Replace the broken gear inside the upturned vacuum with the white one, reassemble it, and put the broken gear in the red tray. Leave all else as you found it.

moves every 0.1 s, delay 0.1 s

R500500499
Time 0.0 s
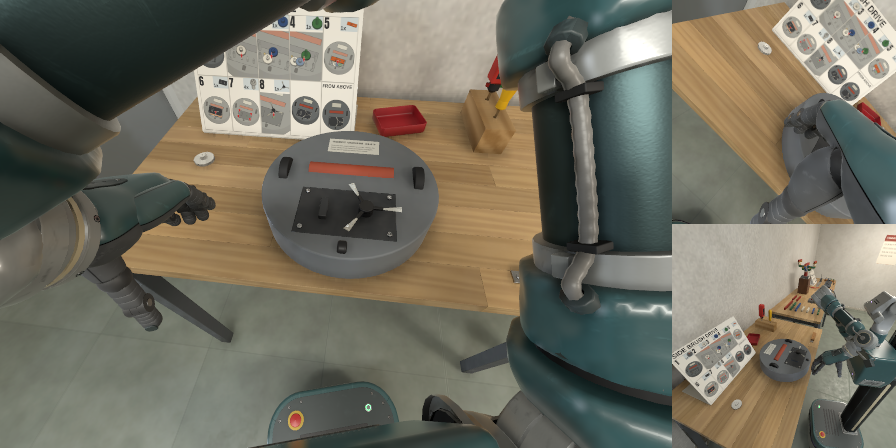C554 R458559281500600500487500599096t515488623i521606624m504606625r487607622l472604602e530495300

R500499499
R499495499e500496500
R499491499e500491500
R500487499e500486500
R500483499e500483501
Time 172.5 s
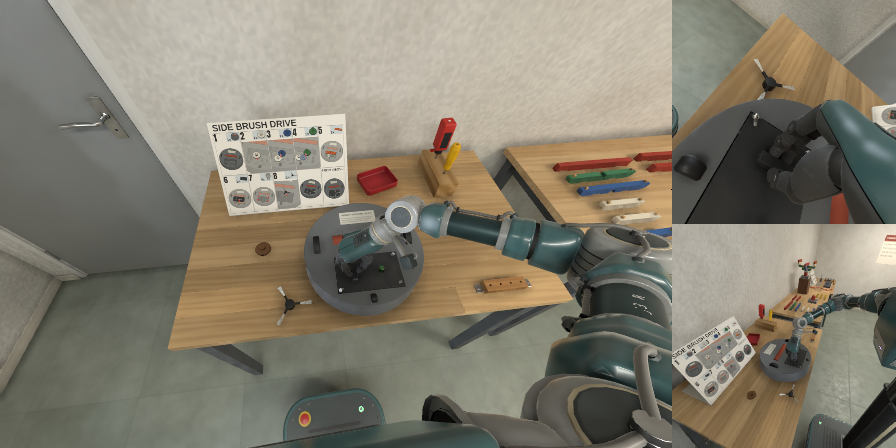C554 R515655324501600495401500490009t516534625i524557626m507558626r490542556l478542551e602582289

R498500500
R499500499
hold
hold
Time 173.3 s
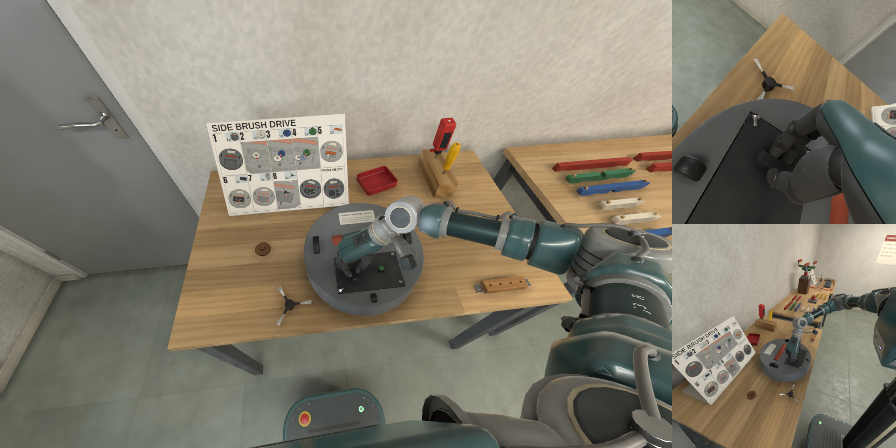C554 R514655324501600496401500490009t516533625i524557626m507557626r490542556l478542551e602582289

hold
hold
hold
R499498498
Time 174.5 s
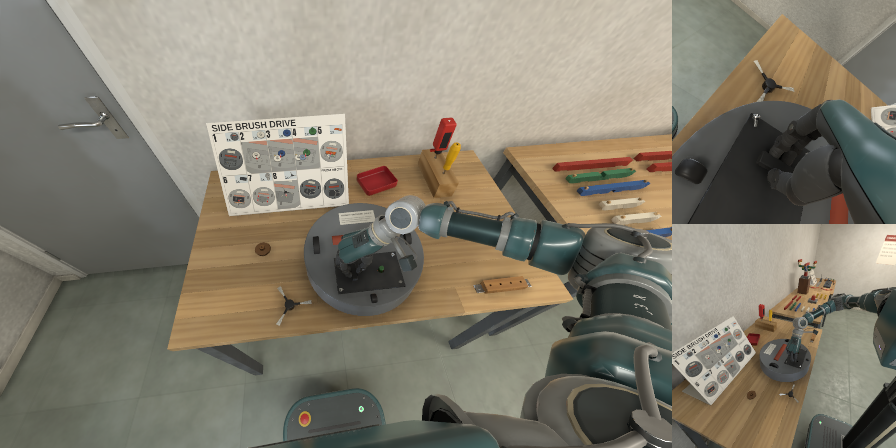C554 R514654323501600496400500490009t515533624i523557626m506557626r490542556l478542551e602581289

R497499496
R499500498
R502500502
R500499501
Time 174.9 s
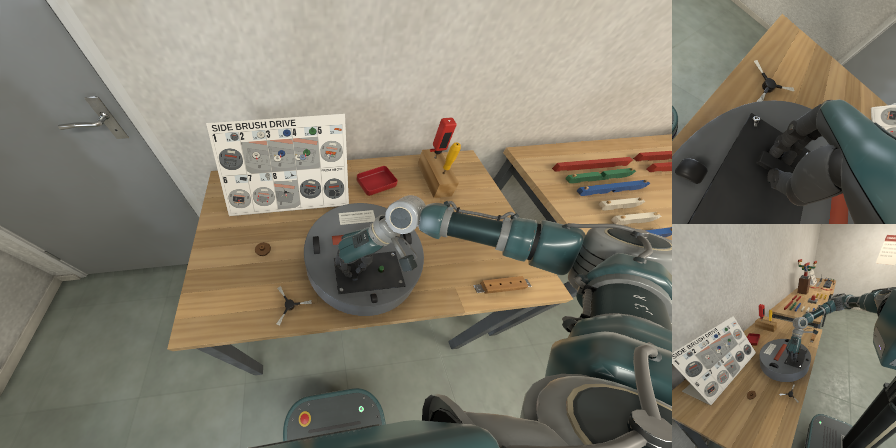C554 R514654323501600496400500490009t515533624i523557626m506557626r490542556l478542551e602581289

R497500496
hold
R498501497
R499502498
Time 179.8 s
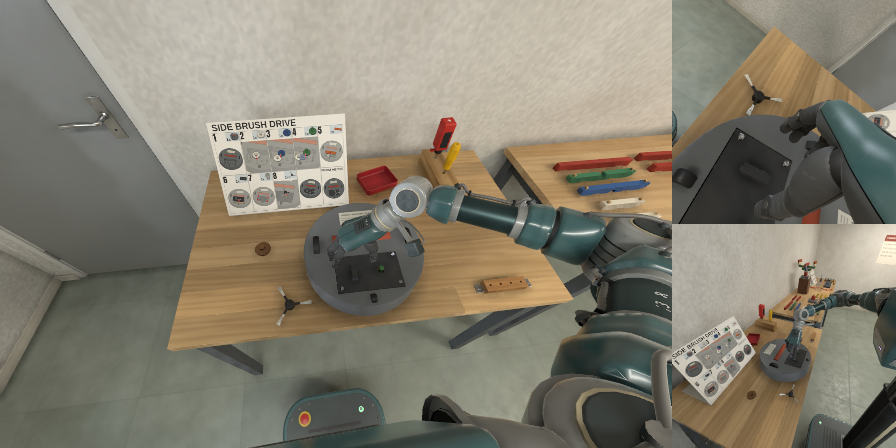C554 R514641324501600496400500490087t515496625i522599626m505595627r487563616l478548598e604576289

Rr501517498l499526494
Rl500510495
Rt500506502i500496501m500499500r500500499l500499501
R502498503500503500500t500512501i500489501m500493500r500493500l500493504
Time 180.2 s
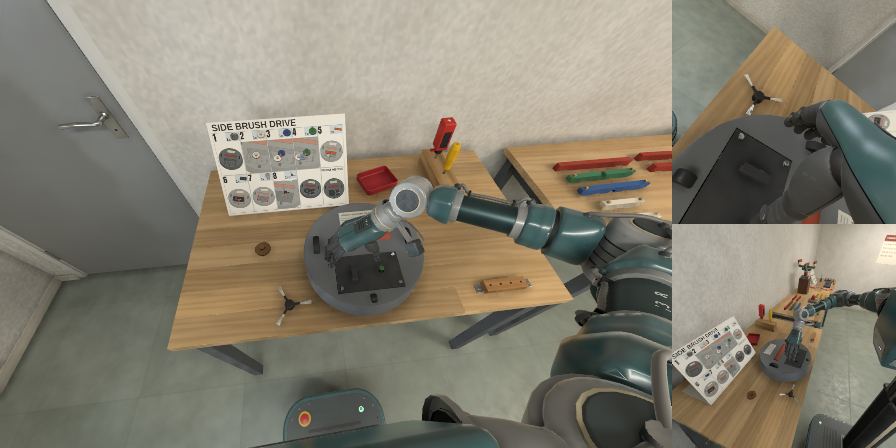C554 R514641324501600496400500490096t515488623i521605624m504606625r488606622l472601604e604576289

R506496509500506500500t500516501i500485501m500488500r500488500
R512492517500511500500m500488500r500488500l501492503
R517489524501515500500t500503500i500496500m500490500r500495500
R520487528501518499500t500501500i500498500m500495500r500495500
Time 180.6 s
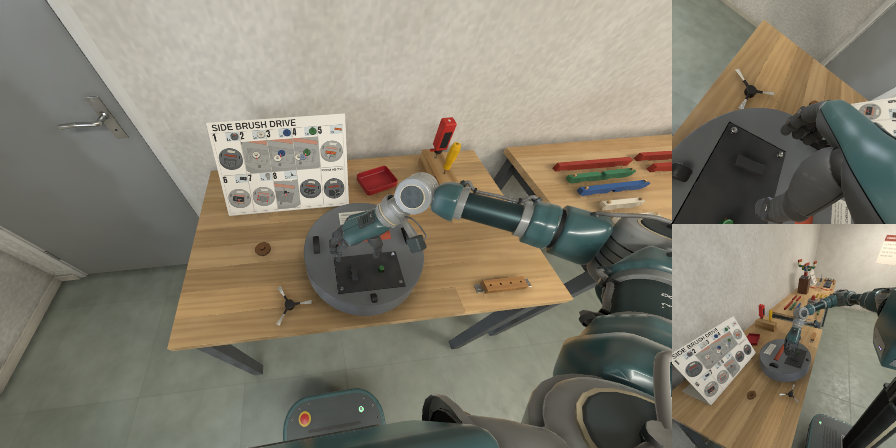C554 R517639328500600495400500499075t515503624i521591625m504595625r488594622l473592608e606575288

R521487530501519499500i500499500m500497500r500497500
R520487531501519499500e506487497
R521487530501519499500l499504499e505489497
R521486530501519500500e505492496
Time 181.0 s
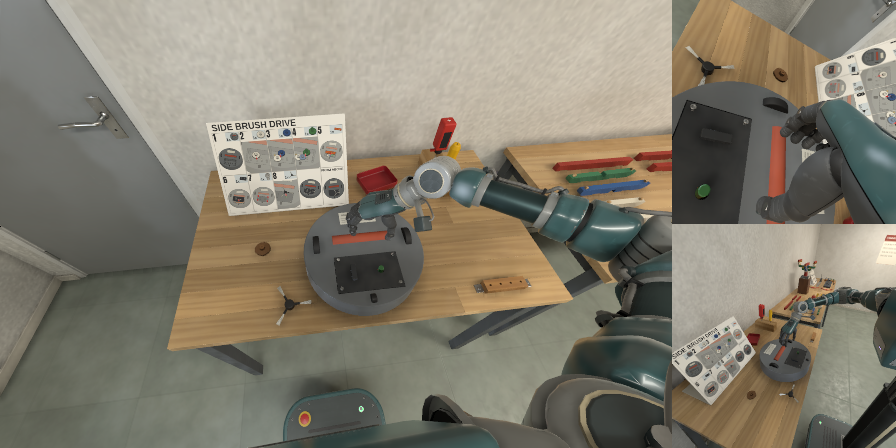C554 R526634341500600496404501526071t515504624i521589625m504590625r488590622l474588610e609570285

R521487530501519500500
R521486530502518499500
R520487530502518499500
R520487530501519499500
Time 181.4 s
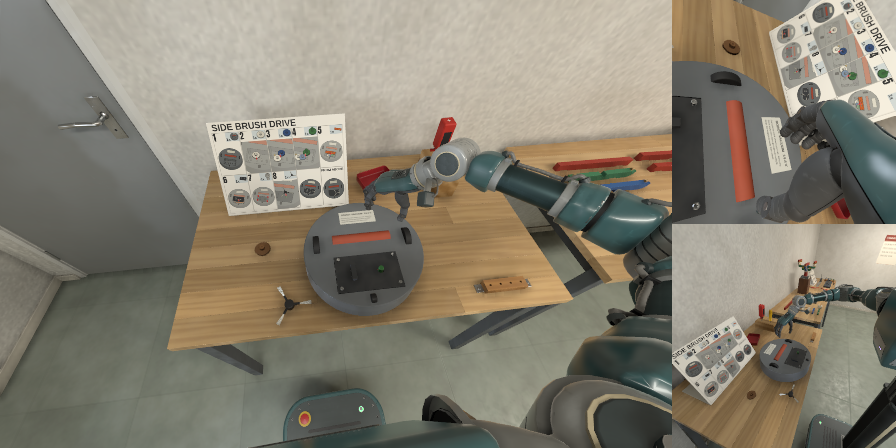C554 R536629354500600498415501552070t515504624i521589625m504590625r488590622l473591608e610567284

R520487530501519499500
R520486530501519499500
R520486530501519499500
R521487530502519499500
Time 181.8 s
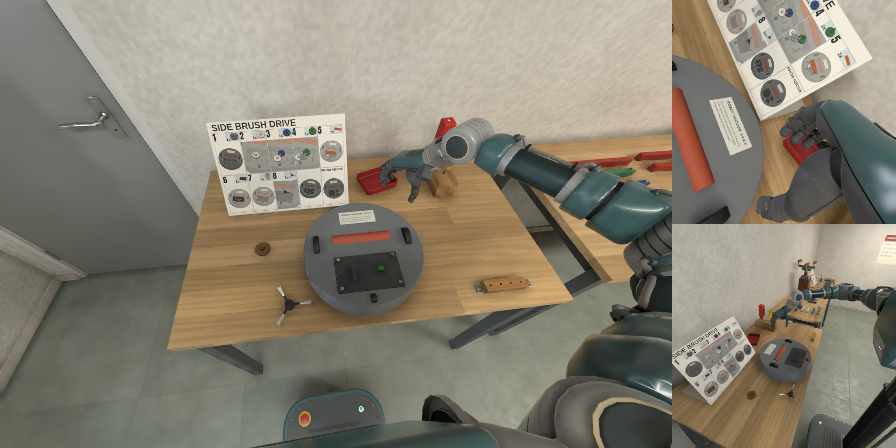C554 R545623368501600498433502574070t515504624i521589625m504590625r488590622l473592608e610566286

R521487530502519499500
R520486529501519499500
R520486529501518499500
R520486530502518499500e490494513
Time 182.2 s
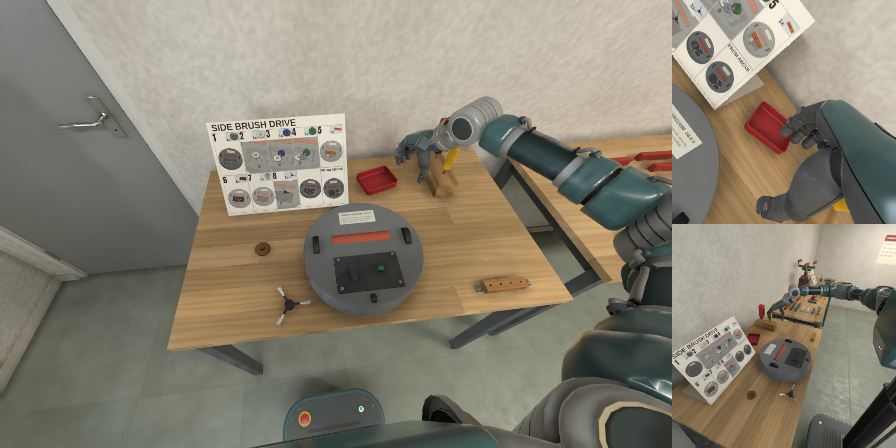C554 R554618381502600499456501590070t515504624i521589625m504590625r488590622l473592608e607565289

R519487528502518499500
R515489522501515499500
R510493515501510500500
R505496508501505500500
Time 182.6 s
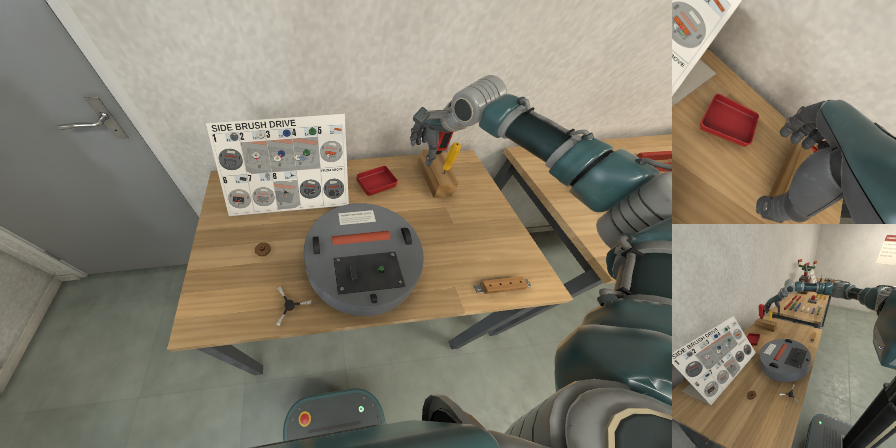C554 R563613393503600500480500598070t515504624i521589625m504590625r488590622l473592608e603563294

hold
hold
R499499498
hold
hold
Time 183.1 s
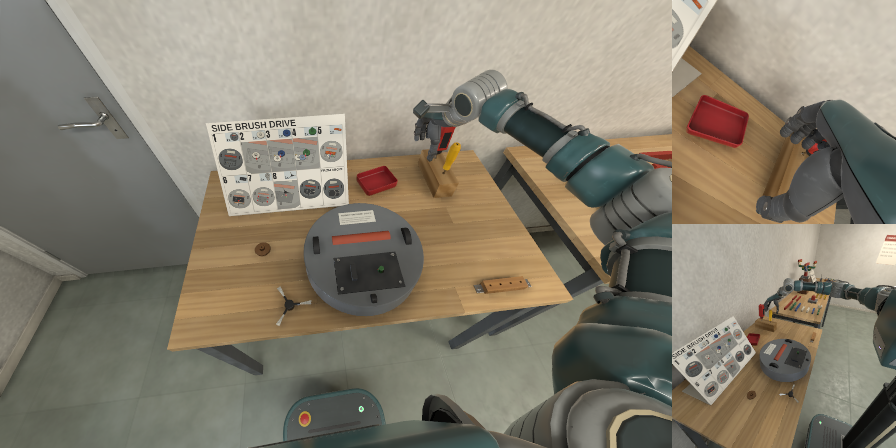C554 R564612396503600501484499599070t515504624i521589625m504590625r488590622l473592608e602563296

B502499500
B508494499
B517486499
B527477498
B536470497
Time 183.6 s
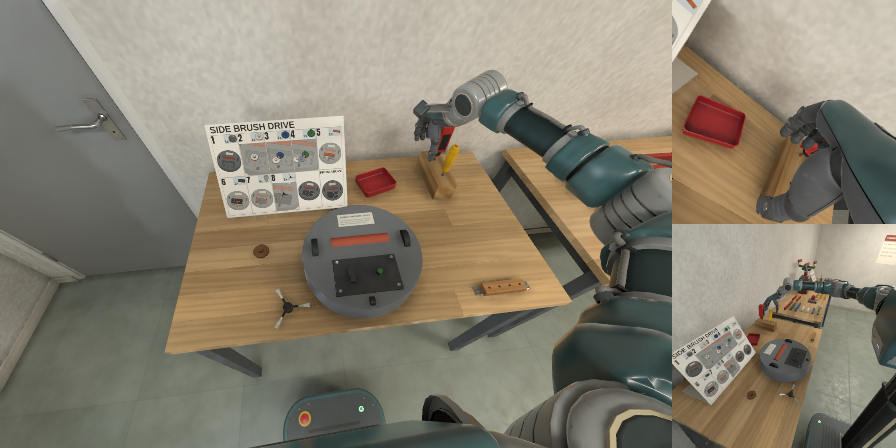C554 R565612396503600501484499599070t515504624i521589625m504590625r488590622l473592608e603563297

B542466497
B546463497
B546462497
B545464496
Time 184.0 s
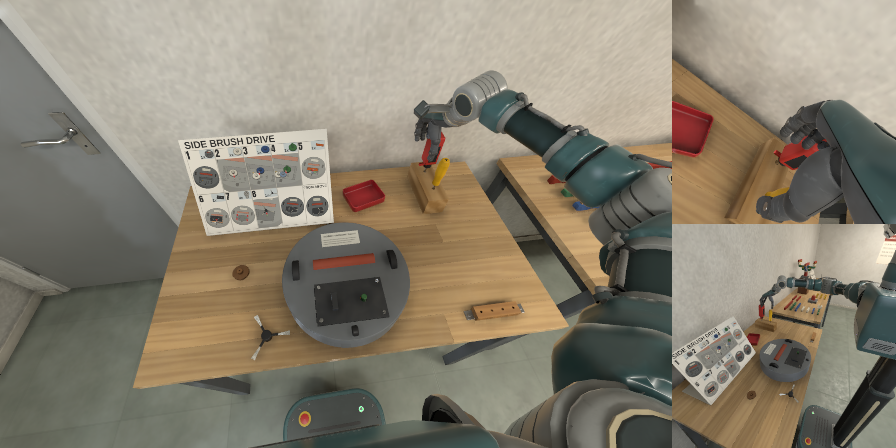C554 R565613396503600501484499599070t515504624i521589625m504590625r488590622l473592608e602563296

B540467496
B534472497
B526479498
B517487499
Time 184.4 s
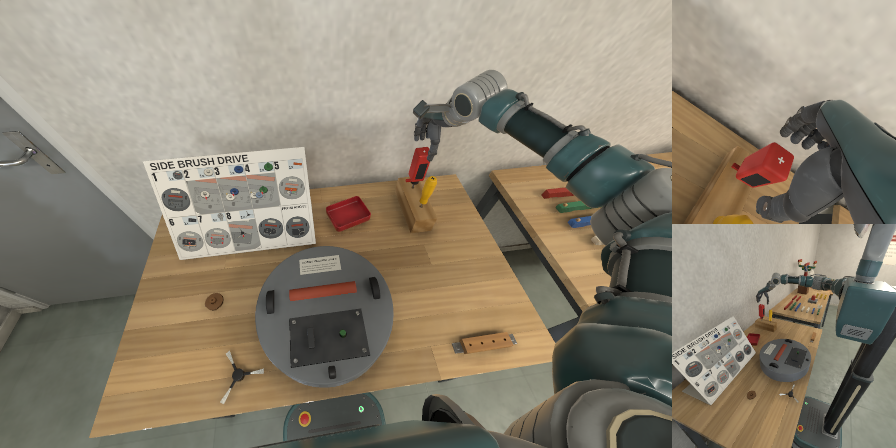C554 R564613395503600501484499599070t515504624i521589625m504590625r488590622l473592608e602562294

hold
hold
hold
hold
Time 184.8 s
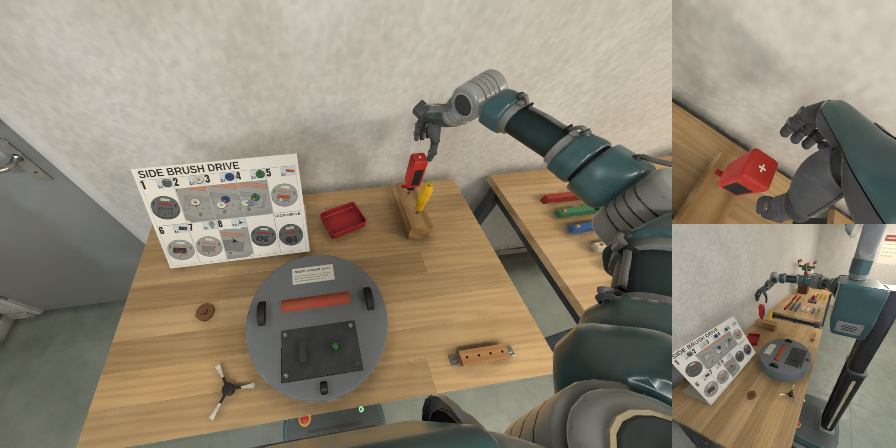C554 R564612395503600501484499599070t515504624i521589625m504590625r488590622l473592608e602562294

hold
hold
hold
hold
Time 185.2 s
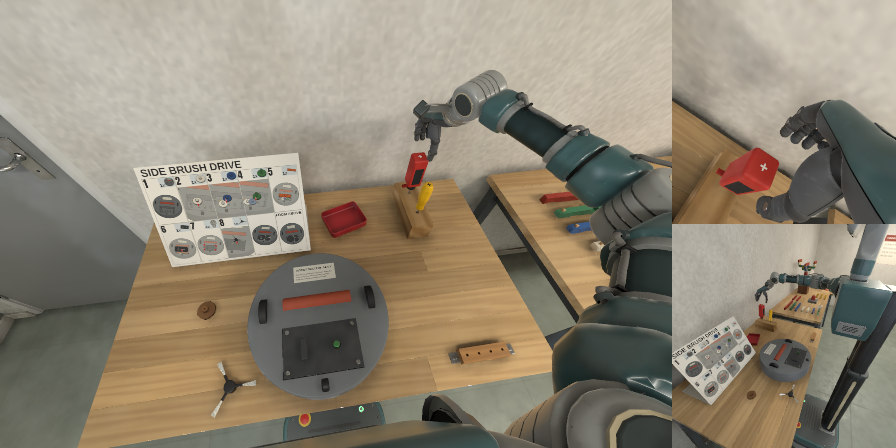C554 R564613396503600501484499599070t515504624i521589625m504590625r488590622l473592608e602563296

hold
hold
R496512498501501499500t500503500i500497500m500497500r500497500l500497501
R493525497501502499500t500504500i500498500m500499500
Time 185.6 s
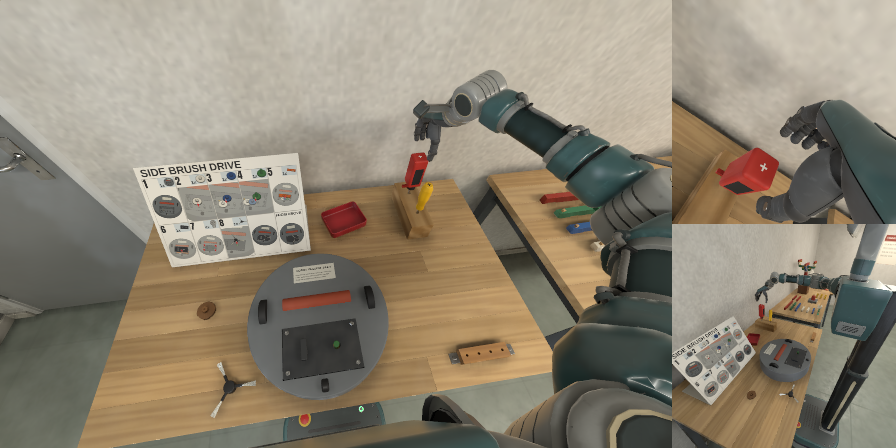C554 R564612396503600501484499599070t515504624i521589625m504590625r488590622l473592608e602563296

R493536497t500513500i500493500m500496500r500497500
R497539499501501500500t500502500i500499500m500499500
R499537500t500511500i500493500m500495500
R501529500t500495500i500502500m500499500
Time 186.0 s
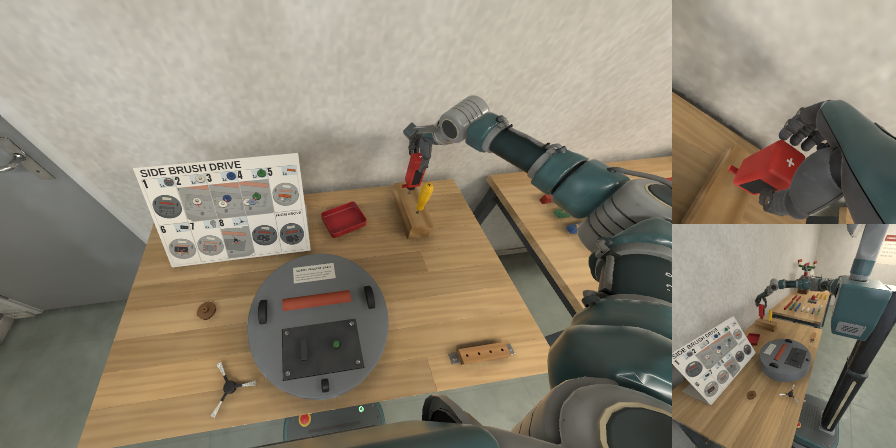C554 R563626395504600502486499599058t515513625i521584625m504587625r488587622l473589609e601568296

R500515499
hold
hold
Rt500502500i500497500m500497500r500497500l500499500
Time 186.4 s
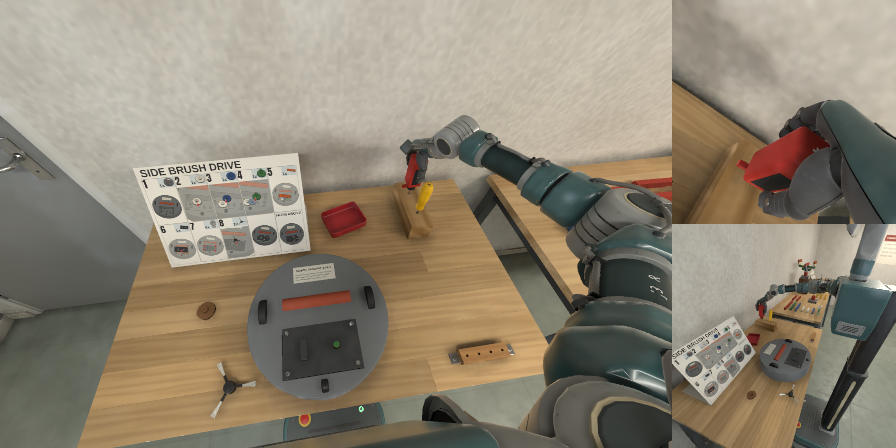C554 R563634395504600502487498599062t515509625i521586625m504585625r488586622l473589609e599571296

Rt500504500i500495500m500495500r500495500l500496500
Rm500495500r500495500
Rt500504500i500495500m500495500r500495500l500496500
Rt500504500i500495500m500495500r500495500l500496500
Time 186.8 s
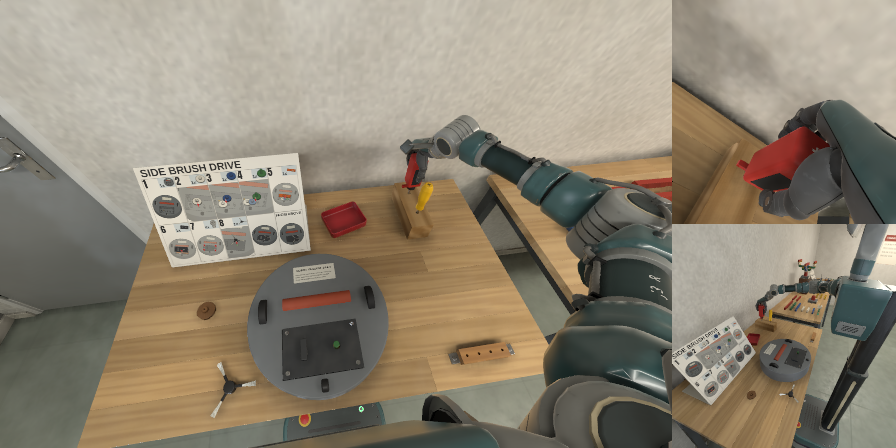C554 R563634395504600502487498599055t515511625i521582625m504581625r488582622l473585610e600571296

Rt500504500i500495500m500495500r500495500l500496500
Rt500504500i500495500m500495500r500495500l500496500
Rt500504500i500495500m500495500r500495500l500497500
Rt500504500i500495500m500499500r500495500l500496500
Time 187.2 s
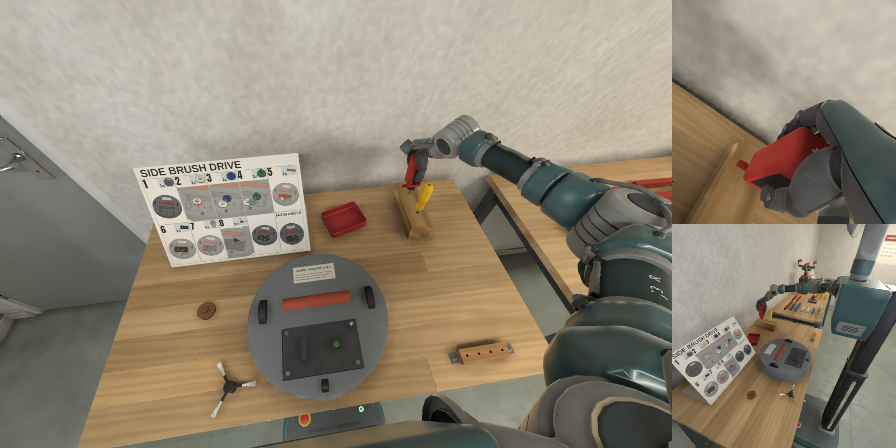C554 R563634395504600502487498599045t515516625i521576625m504576625r488576622l473580609e600571296

Rt500504500i500499500r500495500l500496500
Rt500505500r500495500
Rt500501500i500498500m500499500l500495500
Rt500510498i500492499m500496499r500498499l500494500
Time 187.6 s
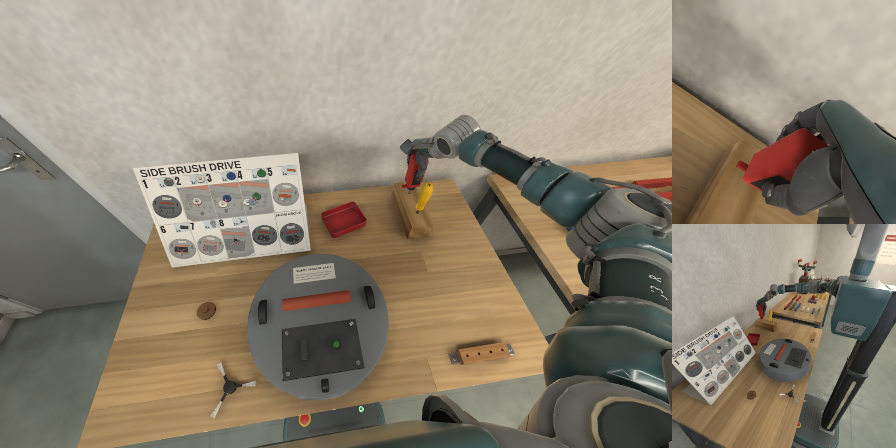C554 R563634395504600502487498599040t515519625i521574626m504575626r488571622l473576609e600571296

Rt501521495i500486497m500493498r500497499
Rt502528492i499483496m500492498r500496499
hold
Rt502525493m500492498l500498500
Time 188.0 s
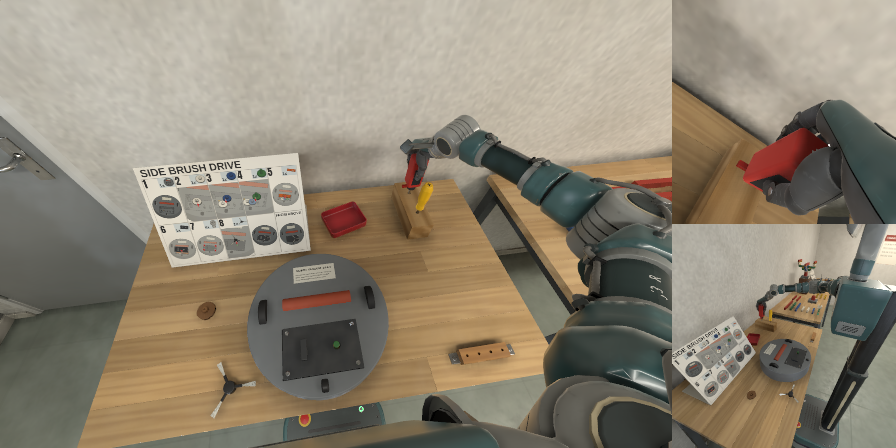C554 R563634395504600502487498599037t516521624i521573626m504573625r487570622l472570610e600571296

Rt501519495i500486497m501493498
hold
hold
R498490498t500520495m500494499
R498479498
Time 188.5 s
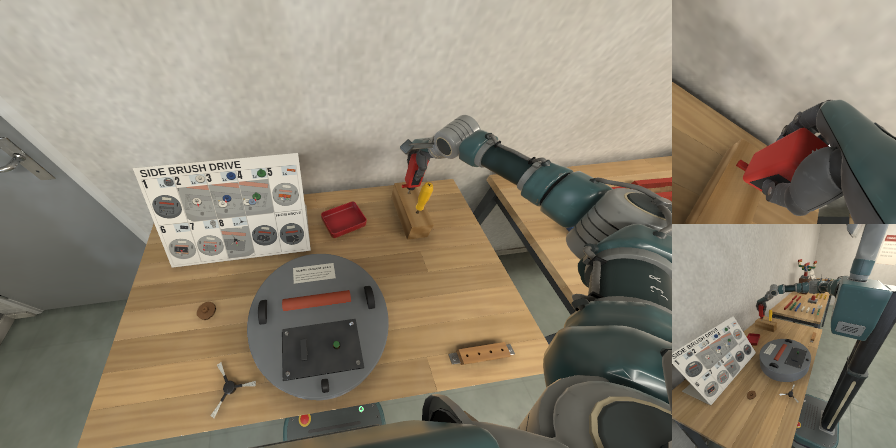C554 R563634395504600502487498599037t516521624i521573626m504573625r487570622l472568610e600571296

R498465498t500523494i500485496m500493498e504486500
R498458497t501526493i500484496m500492498e504483501
R498455497t501528492i499482496r501496499e503484501
R498458498e501487502
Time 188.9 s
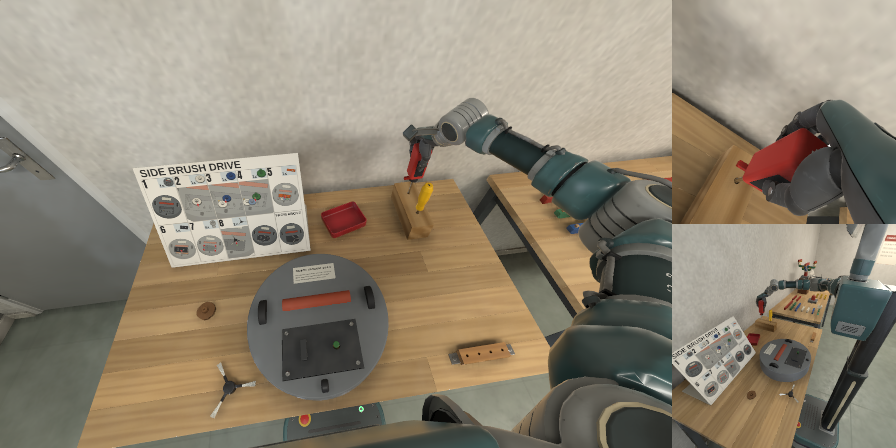C554 R563622395504600503487498599036t516521624i521573625m504573625r487570622l472568610e601566295

R498465498e500488503
R498473498
R499484498
hold
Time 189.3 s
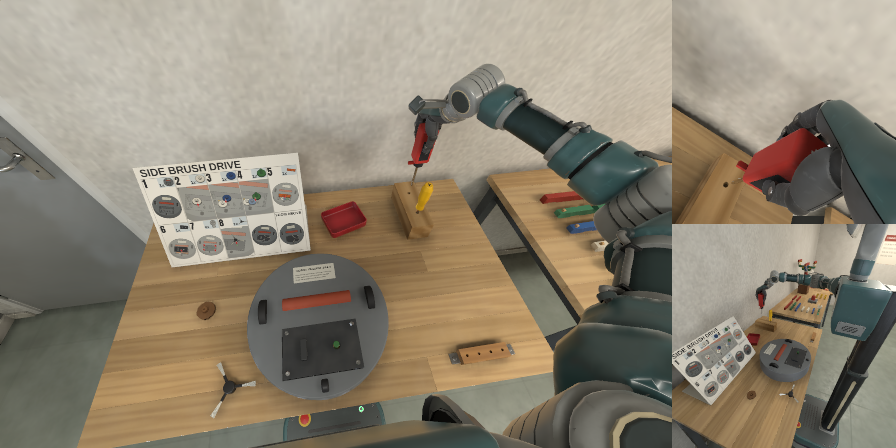C554 R562608395504600502487498599036t516521624i521572626m504573625r488569622l472568610e602561295

hold
hold
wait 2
R498498498
hold
